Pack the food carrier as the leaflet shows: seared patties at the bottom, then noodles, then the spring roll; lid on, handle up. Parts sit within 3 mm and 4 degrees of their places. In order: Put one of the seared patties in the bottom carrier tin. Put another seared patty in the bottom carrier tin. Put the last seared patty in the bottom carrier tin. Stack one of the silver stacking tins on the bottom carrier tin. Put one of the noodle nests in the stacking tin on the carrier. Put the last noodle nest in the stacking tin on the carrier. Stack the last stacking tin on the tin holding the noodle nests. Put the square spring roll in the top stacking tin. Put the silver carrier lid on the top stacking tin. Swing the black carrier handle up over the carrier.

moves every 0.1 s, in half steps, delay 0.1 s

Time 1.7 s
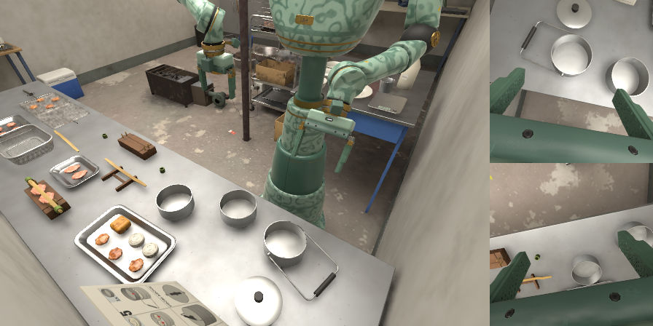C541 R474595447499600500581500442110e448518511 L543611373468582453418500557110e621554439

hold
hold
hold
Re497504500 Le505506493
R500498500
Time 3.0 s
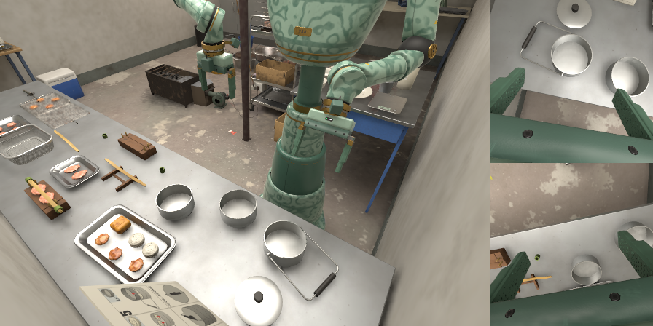C541 R474595447499600499581500442110e446523511 L543611373468582453418500557110e622563438

Re490520501 Le499538498
Re490520501 Le497540500
Re490520498 Le496542498
R498498501e490522498 Le495544497
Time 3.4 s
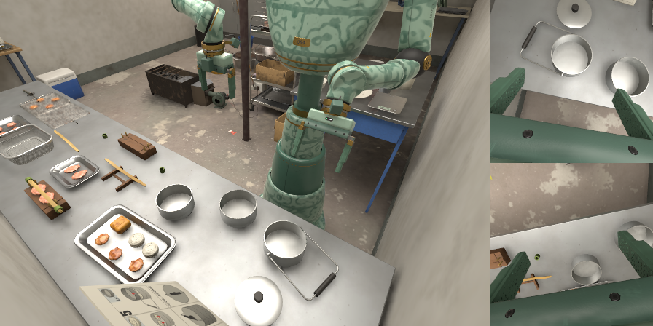C541 R475595447499600499581500442110e444527511 L544611373468582453418500557110e622571438

Re490522498 Le493544498
Re490522498 Le490544498
Re492522496 Le489544496
Re492522496 Le489544496
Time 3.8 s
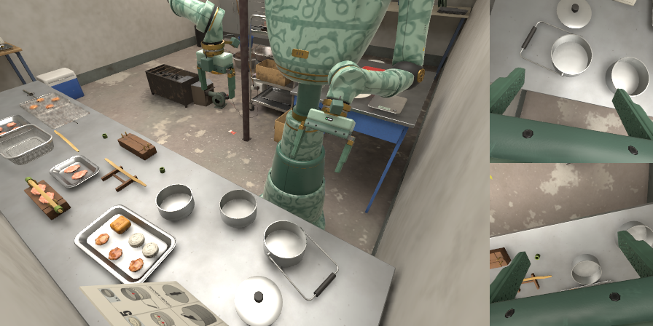C541 R474595447500600499581500442110e441533511 L543611373468582453418500557110e621582437

Re492520496 Le486542496
Re492520496 Le486542496
R501500502e493520495 Le483542496
Re493520495 Le481542495
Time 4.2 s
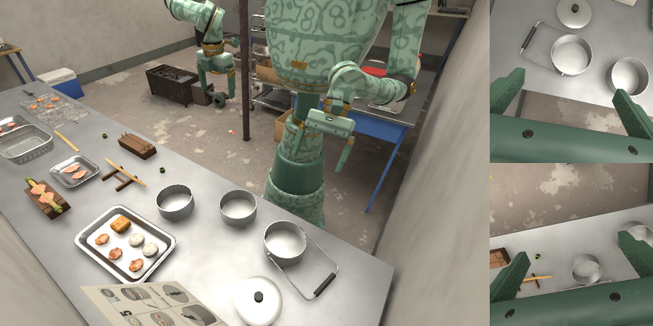C541 R475595447500600499581500442110e440536510 L544611373468582453418500557110e619589437

Re493522495 Le479542494
R498500501e493522495 Le479544494
Re493522495 Le475544495
Re494520492 Le472542495
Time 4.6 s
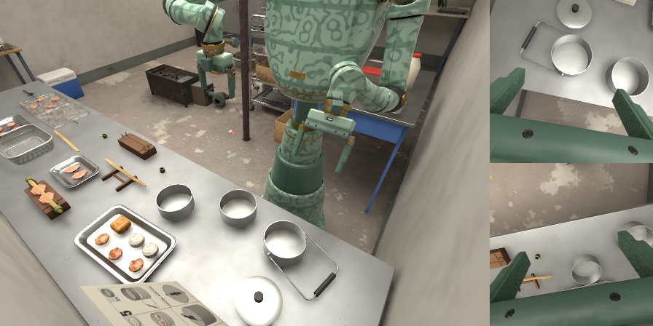C541 R474595447500600499581500442110e438541509 L544611373468582453418500557110e615598436

Re494520492 Le471542493
R500500500e494522492 Le468542493
Re494522492 Le465542496
Re495522491 L500500500e462540495
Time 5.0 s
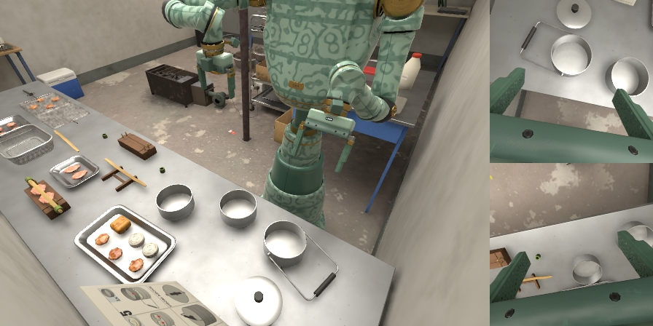C541 R474595447500600499581500442110e437545508 L544611373468582453418500557110e609607435

R500502500e495518491 Le465534496
R501502502501500502500e496516493 Le469528497
Re498512494 Le473522499
Re496510495 Le477518498
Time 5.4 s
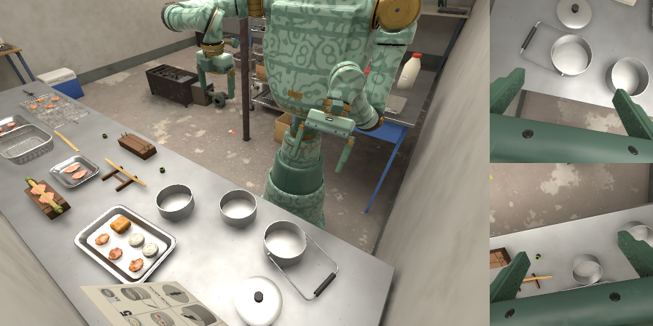C541 R474595447499600499581500442110e436549507 L543611373468582453418500557110e602614434

Re497508497 Le480516498
R500502500 L500502500
Re499506498 Le487510500
hold
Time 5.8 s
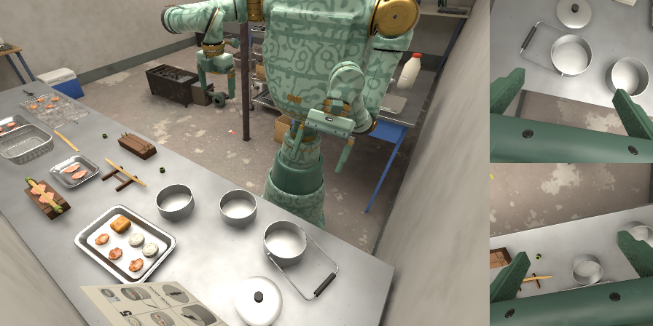C541 R474595447499600500581501442110e435551506 L543611373468582453418500557110e598618434

hold
hold
hold
hold
B502499505
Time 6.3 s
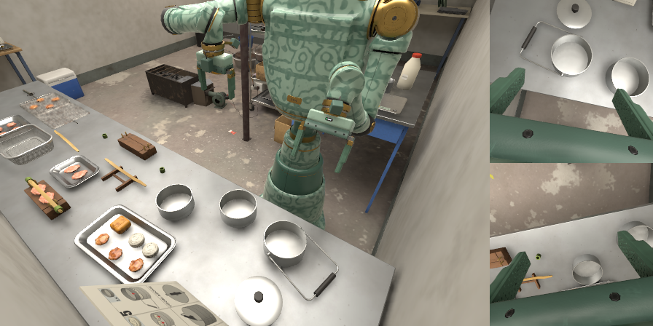C541 R475595447499600500581501442110e435551506 L543611373468582453418500557110e596618434

B508496514
B514493525
B519491535
B524489543
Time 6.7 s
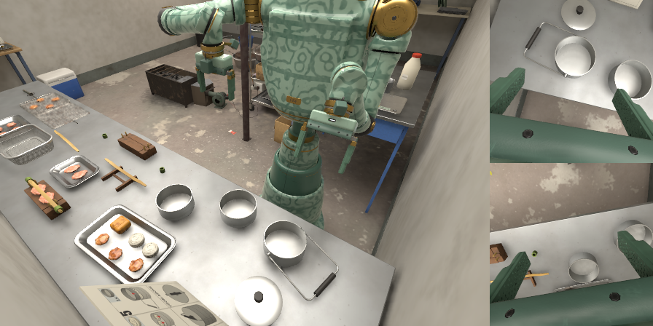C541 R474595442499600499583501445110e432551499 L546611371469582452416500554110e596618433

B527488548
B527488550
B526488548
B524489543
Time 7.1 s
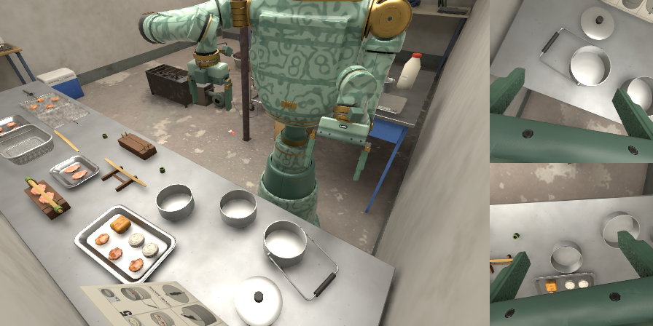C541 R472595421499600500591500458110e421551469 L553611362477582448409500541110e594618431

B520491536
B514494526
B508497514
B505497509
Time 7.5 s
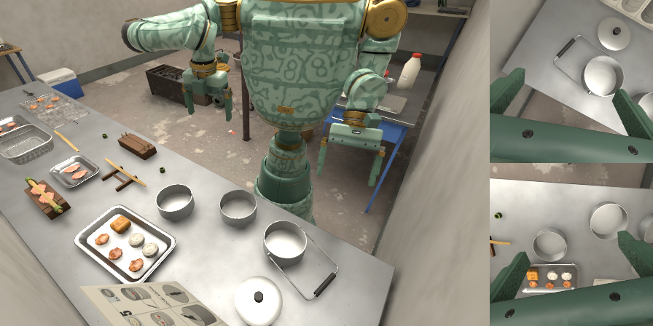C541 R472596409499600500594500466110e418551456 L559611357482582446405500533110e593618430

B507493515
B513488527
B519483539
B523480549
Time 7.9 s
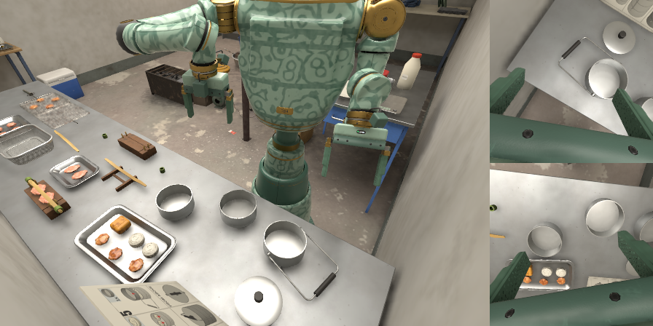C541 R472595402499600499596501472110e414551441 L562611356485582445404500526110e591618430

B525478554
B525478554
B523480549
B520483540
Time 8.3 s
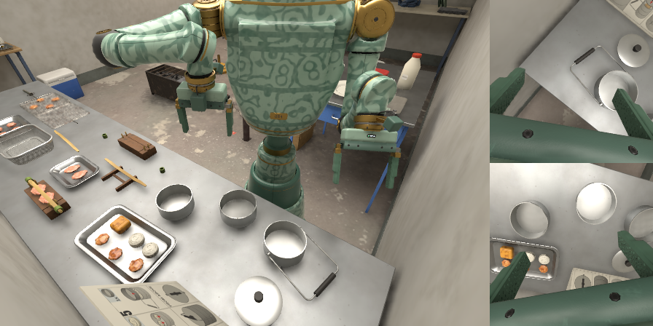C541 R473595387499600499599501486110e411551421 L568611353493582444401500513110e588618431

B514488529
B507493515
B504494512
B508488523
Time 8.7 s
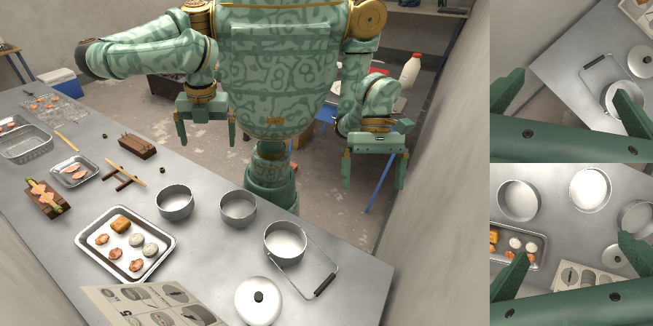C541 R475596376499600500600500494110e410551405 L573611351498583444400500504110e585618431

B515479540
B520472554
B523469562
B523469562
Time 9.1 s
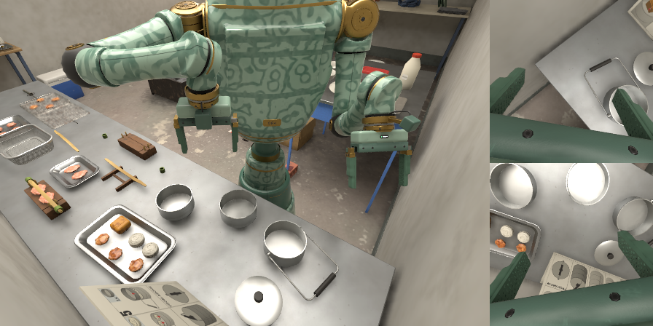C541 R477595366499600499600501505110e409551388 L577611352504582443400500494110e581618432

B520472555
B515479542
B508488524
hold
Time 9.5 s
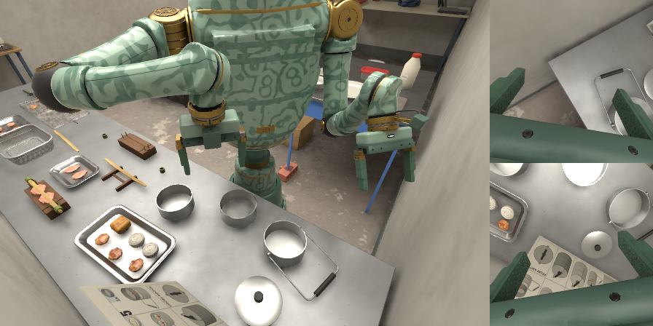C541 R482596352500600499598500521110e412551363 L583611353512582445402500478110e574618433

hold
hold
hold
hold
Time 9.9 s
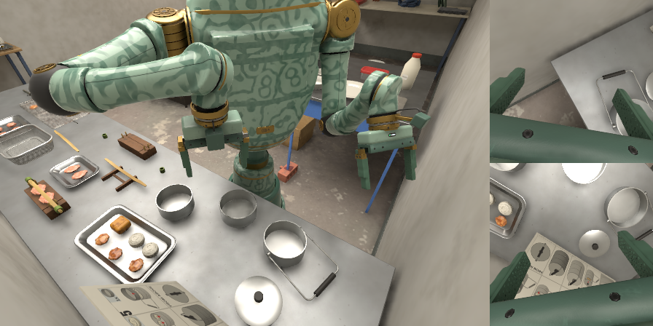C541 R483595351500600499598501522110e412551361 L584611354513582445403500477110e574618433

hold
hold
R487498503500502500500
R467500501502508499500
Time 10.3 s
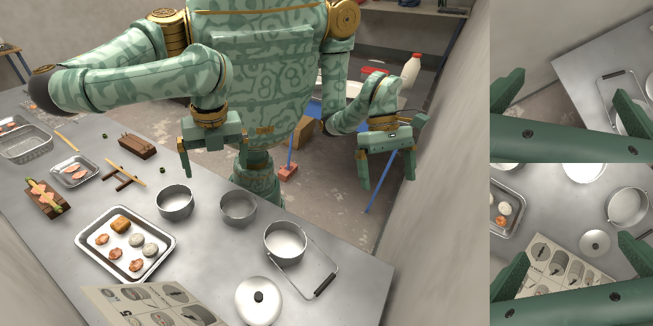C541 R483595351500600499598501522110e412551361 L584611353513582445403500477110e574618433

R437500503502514499500
R410500505500520500500
R393498506500524500500
R387500506501524502500
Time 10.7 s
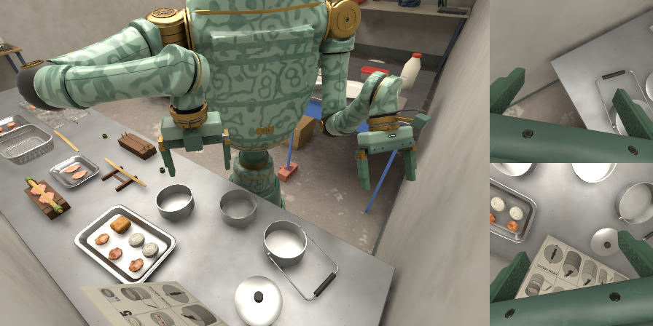C541 R471595351500600499599500513110e401551368 L584611353513582445403500477110e574618433

R387500506501524502500
R390500506501524502460
R389498508500524500460
R387498506500524500460
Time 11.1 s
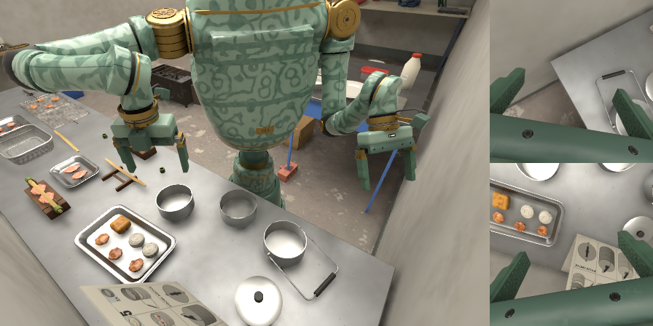C541 R447595353500600500600500495103e384548387 L584611353513582445403500477110e574618433

R387500506501526502480
R389500505501526502500
R390504503501524502500
R392510505498524501500
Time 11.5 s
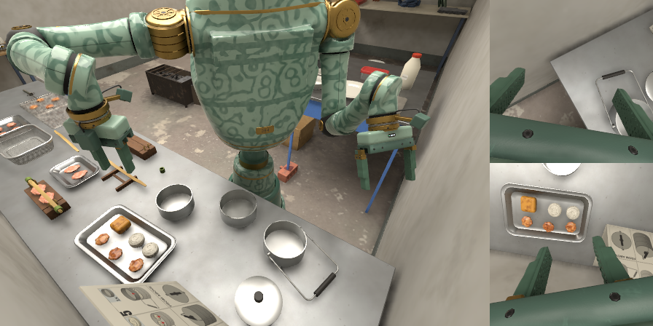C541 R423596354501600500597499477052e374543407 L583611353513582445403500477110e574618433

R393524506498524501500
R397538505501524502500
R407558505501526502500
R419574503498526501500
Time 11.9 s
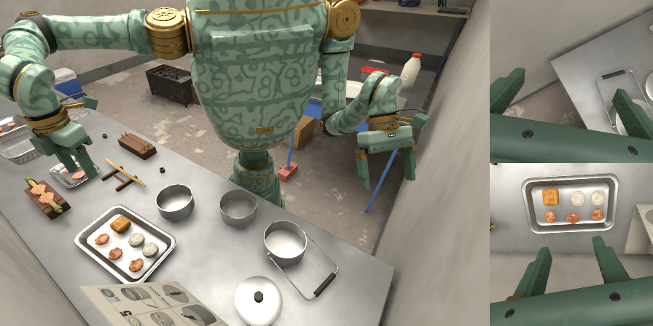C541 R401600355501600500592499461052e372539421 L583611354513582445403500477110e574618433

R434586503498524501500e498512510
R444594502498524501500
R459602501500524500500
R470608502500526500500
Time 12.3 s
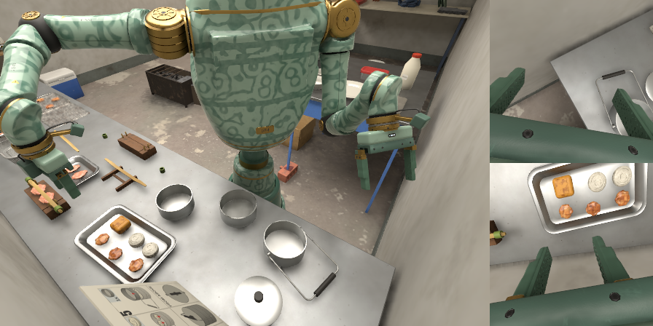C541 R385618356500600500583500445052e371541423 L583611353513582445403500477110e574618433

R479608500498526501500
R486610502498524501500
R491608502498522501500
R496602501500522500500
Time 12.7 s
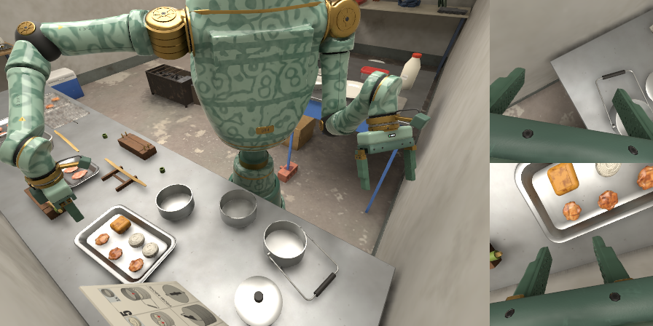C541 R379643356500600500570500429052e373546412 L583611353513582445403500477110e574618433

R500578500500518500500
R500552500498512501500
R501526502
hold
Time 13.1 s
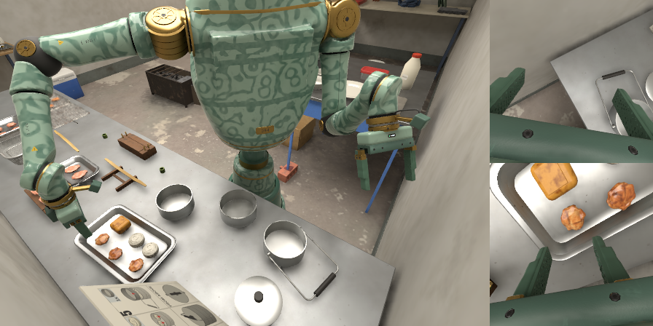C541 R378657356500600500562500422052e375550406 L583611353513582445403500477110e574618433

R503500500500500500500
hold
hold
R507510502
R514522507
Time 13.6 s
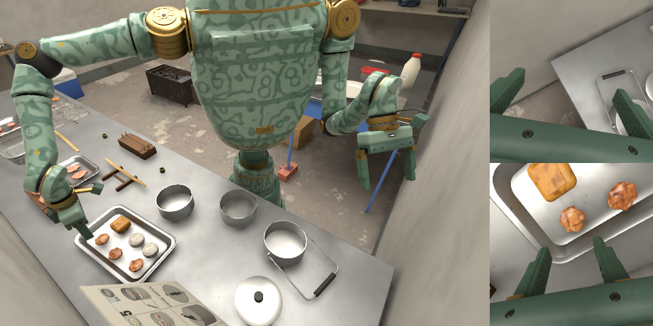C541 R379658356500600500562500421052e375550405 L583611353513582445403500477110e574618433

R519540510
R522552510
R516554507
R508544504
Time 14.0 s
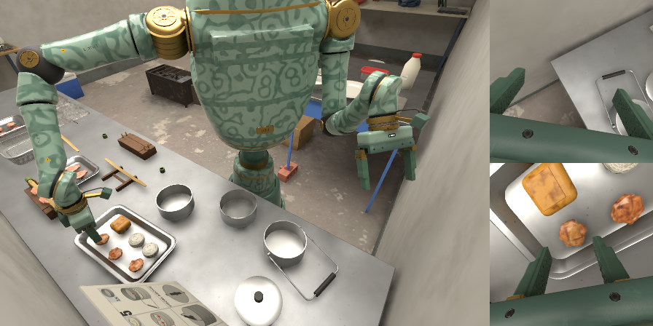C541 R382666358500600500562500421052e377554401 L584611353513582445403500477110e574618433

R501534502
R500524503
R498512501
hold
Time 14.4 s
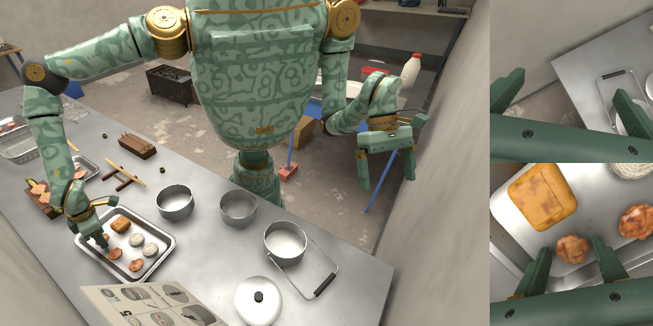C541 R383674358500600500562500421052e379559397 L583611353513582445403500477110e574618433

hold
R500498500500500500480
hold
hold
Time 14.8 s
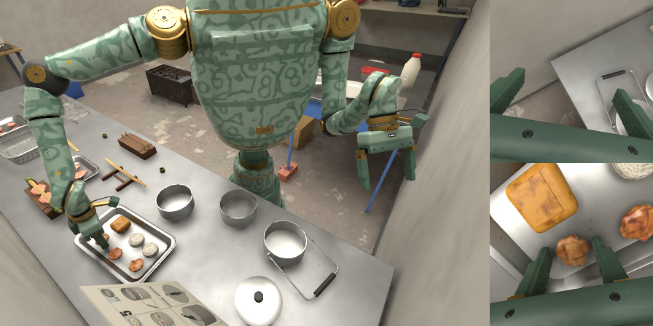C541 R383674358500600500562500421039e380559397 L583611353513582445403500477110e574618433

hold
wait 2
R500482500500500500494
R500464500
R503442500
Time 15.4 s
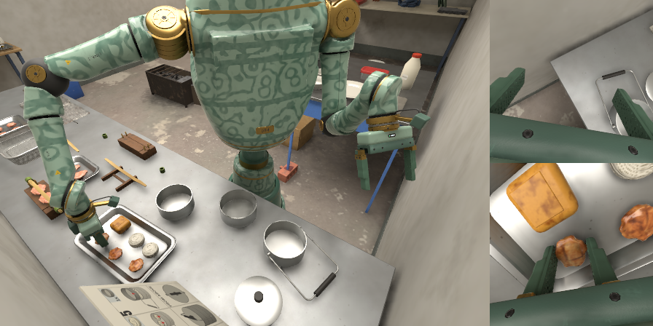C541 R383673358500600500562500421037e379558398 L583611353513582445403500477110e574618433

R508428501
R524418498
R547418497
R577434492
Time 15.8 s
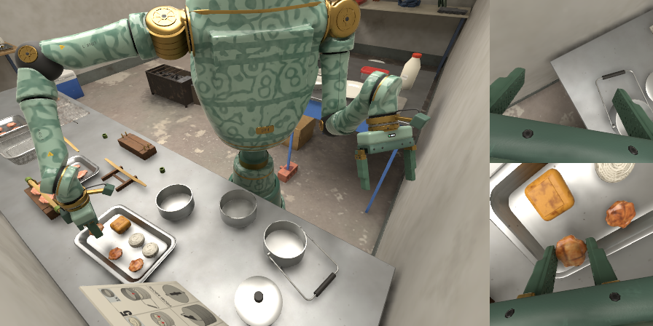C541 R385659358500600500562500421037e375551405 L583611353513582445403500477110e574618433

R599458490500498500500
R612480490
R616492489
R617498490e527522438
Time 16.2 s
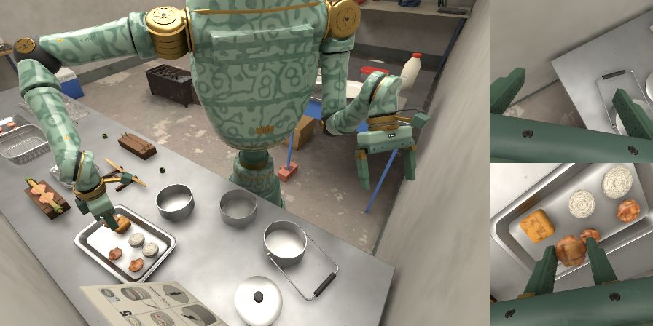C541 R404650356500600499562500422037e375550404 L584611353513582445403500477110e574618433

R617500490
R616498489500498500500
R617500493
R616498491
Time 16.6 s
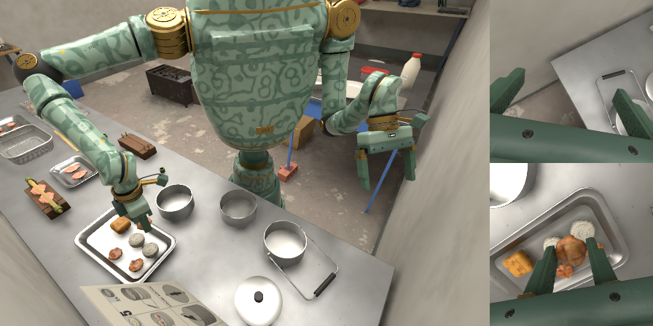C541 R429650353500600500563500422037e382555391 L583611353513582445403500477110e574618433

R617498490
R616500489
R616500491
R614498490499498498500
